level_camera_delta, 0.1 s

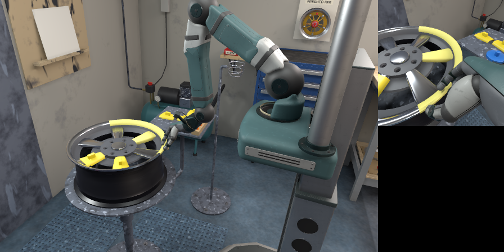R -88 612 999, -55 78 -29, -27 16 95, 21, tips 15 20 124, 15 70 124, 6 43 74. Base. Camera 698, 1 46 89, 100 -2 0

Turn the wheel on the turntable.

R502504535499508499505t500499500i497511501m500500500 B500500500
